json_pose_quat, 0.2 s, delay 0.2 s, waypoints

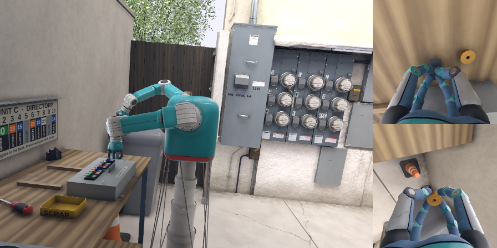R 502 -386 182, 44 -11 -89, 44 -84 32, 20, tips 0 -18 123, 16 0 123, 0 16 123, -18 0 122. L 419 -68 29, -1 0 -100, -84 -54 1, 7, tips 0 9 122, 12 0 122, 0 -12 122, -10 0 122. Base. Camera 51 1288 521, -2 -99 -17, -100 0 9
{"right": {"position": [0.502, -0.386, 0.182], "rotation": [0.114, 0.937, 0.260, 0.202], "gripper": 0.020, "thumb": [0.000, -0.018, 0.123], "index": [0.016, 0.000, 0.123], "middle": [0.000, 0.016, 0.123], "ring": [-0.018, 0.000, 0.122]}, "left": {"position": [0.419, -0.068, 0.029], "rotation": [0.002, 0.879, -0.477, -0.005], "gripper": 0.007, "thumb": [0.000, 0.009, 0.122], "index": [0.012, 0.000, 0.122], "middle": [0.000, -0.012, 0.122], "ring": [-0.010, 0.000, 0.122]}, "base": [0.000, 0.000, 0.000]}

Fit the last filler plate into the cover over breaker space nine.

{"right": {"rotation": [0.113, 0.938, 0.260, 0.197], "gripper": 0.006, "thumb": [0.000, 0.004, 0.109], "index": [-0.018, 0.002, 0.097], "middle": [-0.002, -0.018, 0.097], "ring": [0.015, 0.002, 0.099]}, "left": {"position": [0.419, -0.069, 0.033], "gripper": 0.000, "thumb": [0.000, -0.020, 0.096], "index": [-0.028, 0.000, 0.082], "middle": [0.000, 0.027, 0.083], "ring": [0.028, 0.000, 0.082]}, "base": [0.000, 0.000, -0.001]}
